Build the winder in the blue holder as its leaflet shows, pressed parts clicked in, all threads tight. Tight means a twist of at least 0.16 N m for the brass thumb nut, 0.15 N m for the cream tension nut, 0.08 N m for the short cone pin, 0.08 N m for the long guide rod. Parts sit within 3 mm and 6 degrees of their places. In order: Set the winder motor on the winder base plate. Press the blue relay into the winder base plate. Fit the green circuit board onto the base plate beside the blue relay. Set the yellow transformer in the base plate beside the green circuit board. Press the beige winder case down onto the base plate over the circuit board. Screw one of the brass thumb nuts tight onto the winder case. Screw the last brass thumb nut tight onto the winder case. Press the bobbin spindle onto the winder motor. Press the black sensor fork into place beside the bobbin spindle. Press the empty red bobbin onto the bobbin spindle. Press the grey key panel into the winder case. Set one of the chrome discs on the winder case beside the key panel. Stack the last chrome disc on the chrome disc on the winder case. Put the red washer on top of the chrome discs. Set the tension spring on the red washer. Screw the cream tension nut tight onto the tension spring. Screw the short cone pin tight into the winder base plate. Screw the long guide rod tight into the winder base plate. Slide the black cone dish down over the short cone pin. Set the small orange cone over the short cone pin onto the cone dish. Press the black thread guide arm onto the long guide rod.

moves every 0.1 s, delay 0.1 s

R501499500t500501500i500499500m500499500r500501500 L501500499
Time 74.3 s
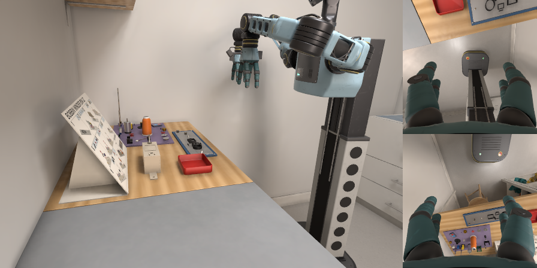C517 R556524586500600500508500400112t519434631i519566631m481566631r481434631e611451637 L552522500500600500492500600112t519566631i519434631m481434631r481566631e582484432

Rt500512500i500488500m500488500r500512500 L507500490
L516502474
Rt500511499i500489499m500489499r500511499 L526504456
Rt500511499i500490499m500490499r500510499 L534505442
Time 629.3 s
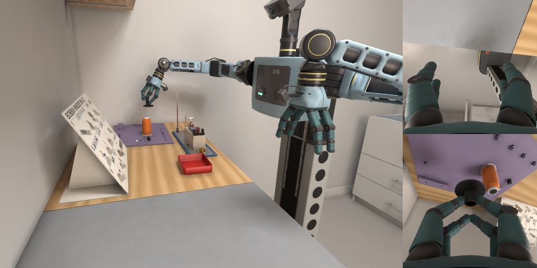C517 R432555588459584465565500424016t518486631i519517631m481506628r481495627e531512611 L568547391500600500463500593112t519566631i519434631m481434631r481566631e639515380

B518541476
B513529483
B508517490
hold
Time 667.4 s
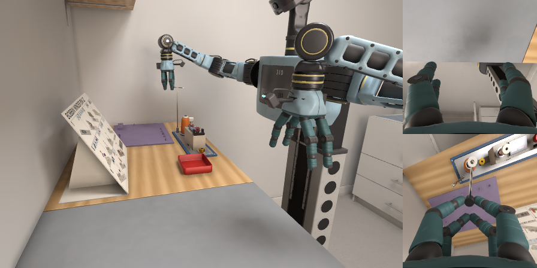C517 R465535574505600499491500400012t519486631i519514631m481506630r481493631e530510591 L558546374500600500470500595112t519566631i519434631m481434631r481566631e629514357

R513497520499527498500
R512500518500524498500
R509507514500522498500
R507512509500518499500
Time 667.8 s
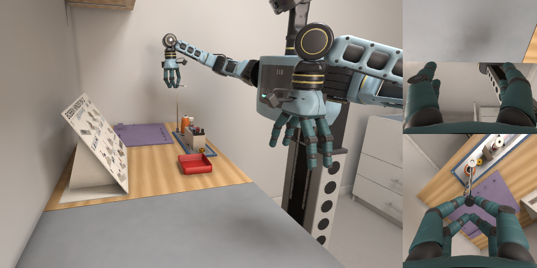C517 R469534581507600496459499409012t519486631i519514631m481506630r481493631e535508594 L558546374500600500470500595112t519566631i519434631m481434631r481566631e629514357

R505512505500513499500
R503508503
hold
hold
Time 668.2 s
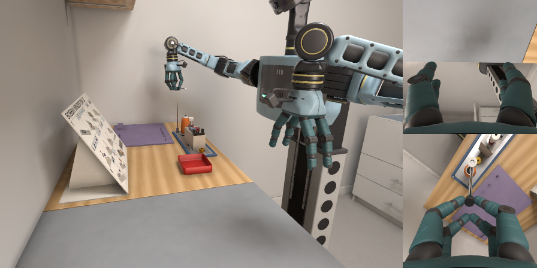C517 R471537583507600495444500417012t519486631i519514631m481506630r481493631e538511595 L558546374500600500470500595112t519566631i519434631m481434631r481566631e629514357

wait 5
R500499499500498500500
R500500499500497500500
hold
R501501499
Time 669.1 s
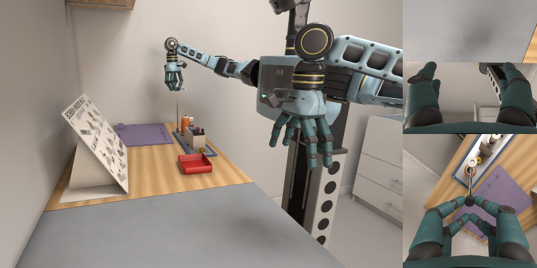C517 R471537583508600495445500417012t519486631i519514631m481506630r481493631e537510595 L558546374500600500470500595112t519566631i519434631m481434631r481566631e629514357

R501501500
R501502500
R501502500
R501502500
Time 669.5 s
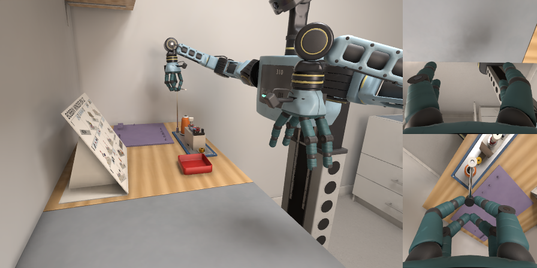C517 R471538583508600495446500416012t519486631i519514631m481506630r481493631e537511595 L558546374500600500470500595112t519566631i519434631m481434631r481566631e629514357

R501502500
R501502500
hold
hold
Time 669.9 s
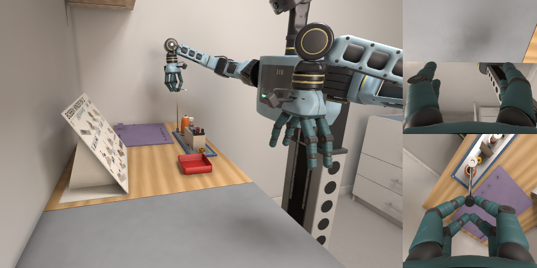C517 R471539583508600495446500416012t519486630i519514631m481506630r481493631e538511595 L558546374500600500470500595112t519566631i519434631m481434631r481566631e629514357

hold
R502499499500500501500
hold
hold
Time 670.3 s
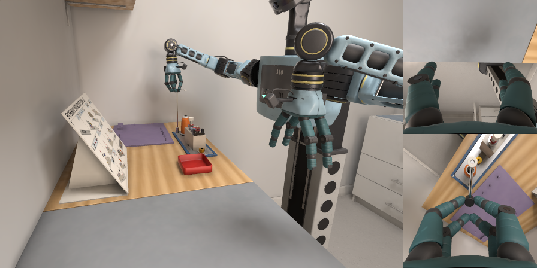C517 R470539583508600495446500416012t519486630i519514631m481506630r481493631e538511595 L558546374500600500470500595112t519566631i519434631m481434631r481566631e629514357

R501500500
hold
hold
R501501500500499500500
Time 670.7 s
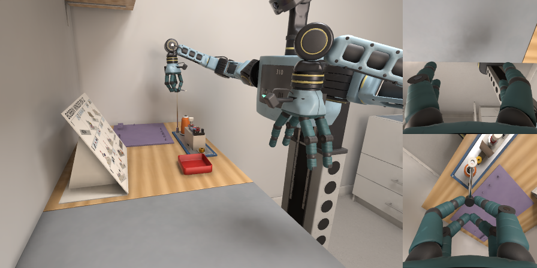C517 R471539583507600495446500416012t519486630i519514631m481506630r481493631e538511595 L558546374500600500470500595112t519566631i519434631m481434631r481566631e629514357

R501502500
R501504500
R501504500
R501504500
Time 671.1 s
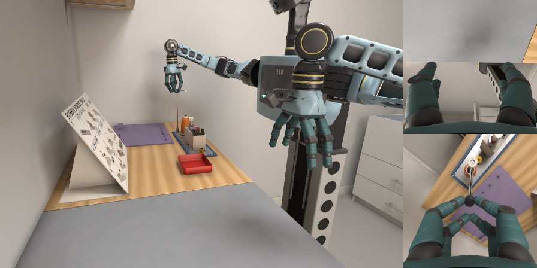C517 R471540583507600495447500415012t519486630i519514631m481506630r481493631e538511595 L558546374500600500470500595112t519566631i519434631m481434631r481566631e629514357

hold
hold
hold
hold
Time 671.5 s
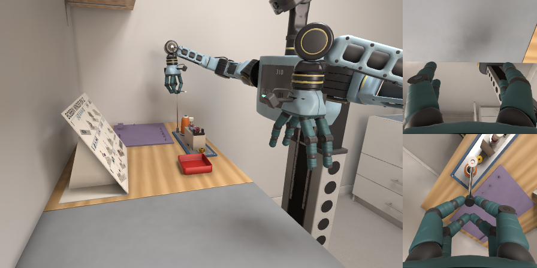C517 R470541583507600495447500415012t519486630i519514631m481506630r481493631e538512595 L558546374500600500470500595112t519566631i519434631m481434631r481566631e629514357

Rt500507498i500489496m500489495r500510495
Rt500512495i500482492m500482491r500517491
Rt500513494i500480491m500481489r500519489
Rm500481489
hold
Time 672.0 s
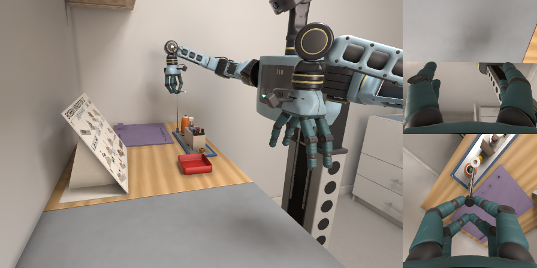C517 R470541583507600495447500415010t519487630i519513630m481505630r481494630e538512595 L558546374500600500470500595112t519566631i519434631m481434631r481566631e629514357

hold
R501500499500498500500
R501501499500496500500
R501502499
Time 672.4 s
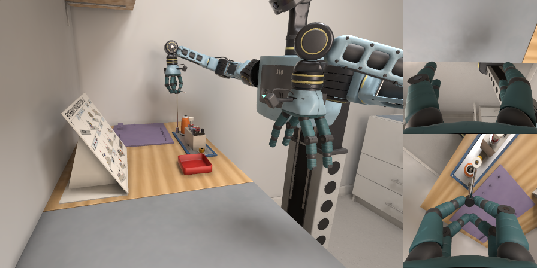C517 R471541583507600495447500415010t519487630i519513630m481505630r481494630e538512595 L558546374500600500470500595112t519566631i519434631m481434631r481566631e629514357

R501502499
R501503500500499500500
R501505500
R500506500
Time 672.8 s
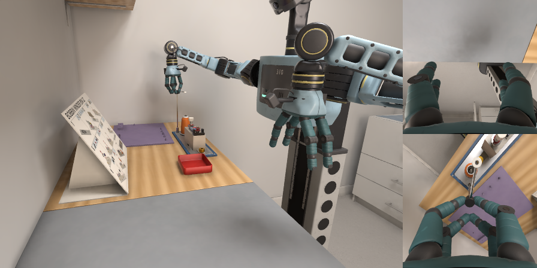C517 R471542583507600495450500413010t519487630i519513630m481505630r481494630e538512595 L558546374500600500470500595112t519566631i519434631m481434631r481566631e629514357

R500507500
R500507500
R500508500
hold
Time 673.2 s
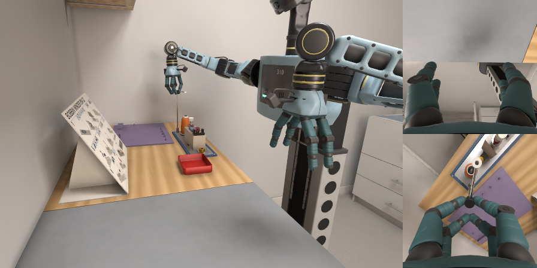C517 R471542583508600495450500413009t519487629i519512630m481505630r481494630e538512595 L558546374500600500470500595112t519566631i519434631m481434631r481566631e629514357

hold
hold
R499501501t499515495i500476488m500477486r500523486
R499498501t500515494
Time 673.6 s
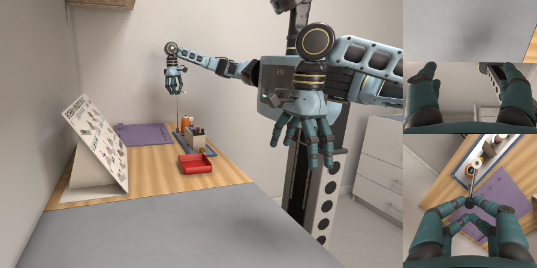C517 R471543583508600495450500413009t519487629i519512630m481505630r481494630e538512595 L558546374500600500470500595112t519566631i519434631m481434631r481566631e629514357

R499498501t500505498i500492497m500492496r500508496
Rt500499500i500501500m500501500r500499500
R500499500t500497500i500503500m500504500r500497500
Rt500495500i500505500m500505500r500495500
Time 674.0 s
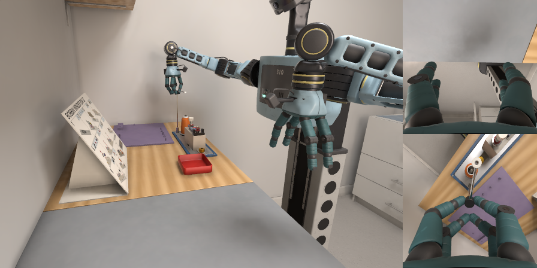C517 R471542583508600495450500413011t519486630i519513631m481505630r481493630e538512595 L558546374500600500470500595112t519566631i519434631m481434631r481566631e629514357

Rt500492500i500507500m500513500r500489500
Rt500492501i500505500r500489500
Rt500498501
Rt500502501m500505500r500495500
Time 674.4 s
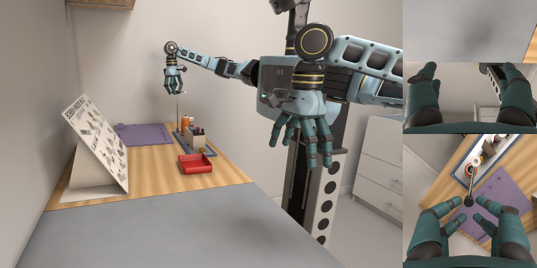C517 R470542583508600495450500413025t519478630i519519631m481516631r481484630e538512595 L558546374500600500470500595112t519566631i519434631m481434631r481566631e629514357

Rr500498501
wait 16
R501499500
hold
hold
hold
Re500500500
Re500500500
Re500500500
Rt499498500i500502500m500501500r500498499e500500500
R501492501501500500500t499486500i500514500m500513500r500486499e498497499
R500480501t500475500i500525500m500525500r500475500e494493497
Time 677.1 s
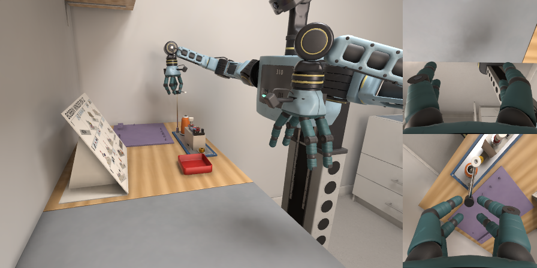C517 R470542583508600495450500413025t519479631i519520631m481521631r481479631e538512595 L558546374500600500470500595112t519566631i519434631m481434631r481566631e629514357

R505465503t500476500i500525500m500525500r500475500
R514455505i500517500r500483500
R524454509
R533459514e548407492 Le498507499
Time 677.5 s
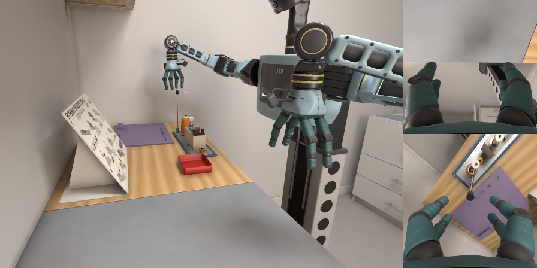C517 R471533583506600496450499413075t519454631i519545631m481545631r481455631e538508595 L558546374500600500470500595112t519566631i519434631m481434631r481566631e630512357

R536467516e551407489
R534471515e550410486 Le493521496
R523455504e536404479
R509445488e518404473
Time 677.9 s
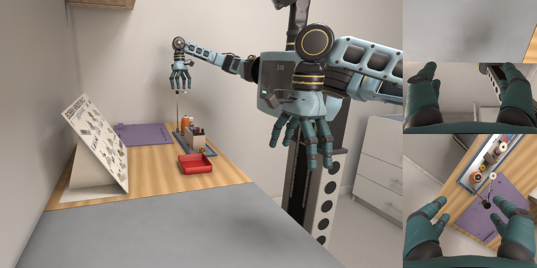C517 R481537591507599486444492417079t518452631i519548631m481548631r481452631e550506599 L558547374500600500470500595112t519566631i519434631m481434631r481566631e629515357

Re501420471
hold
hold
hold
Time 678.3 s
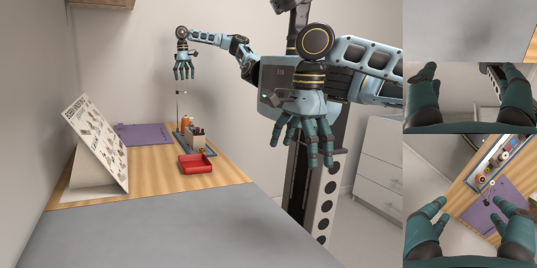C517 R484523588508600497450501414080t518452631i519548631m481548631r481452631e554482592 L558547373500600500470500595112t519566631i519434631m481434631r481566631e629514357

R502502505
hold
R502500500
hold
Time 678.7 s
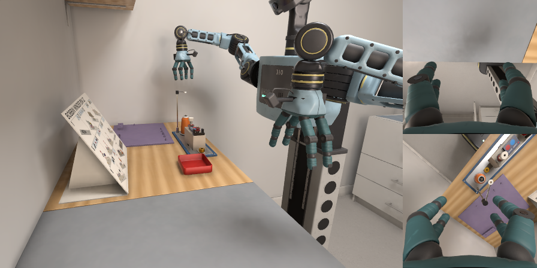C517 R483524589508600496450500413080t518452631i519548631m481548631r481452631e555481592 L558546374500600500470500595112t519566631i519434631m481434631r481566631e629514357

hold
hold
hold
hold
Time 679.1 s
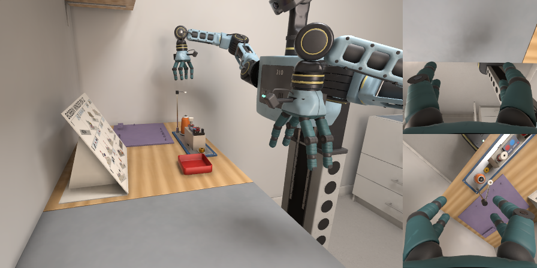C517 R483524588508600496450500413080t518452631i519548631m481548631r481452631e554481592 L558546374500600500470500595112t519566631i519434631m481434631r481566631e629514357

hold
hold
hold
hold
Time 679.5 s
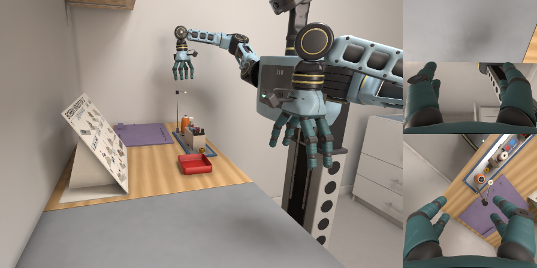C517 R483524588508600496450500413080t518452631i519548631m481548631r481452631e554481592 L558546374500600500470500595112t519566631i519434631m481434631r481566631e629514357

hold
hold
hold
hold
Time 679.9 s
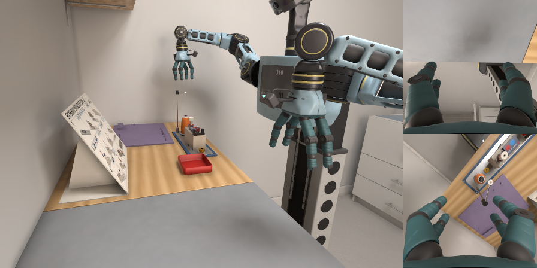C517 R483524588508600496450500413080t518452631i519548631m481548631r481452631e554481592 L558546374500600500470500595112t519566631i519434631m481434631r481566631e629514357

done
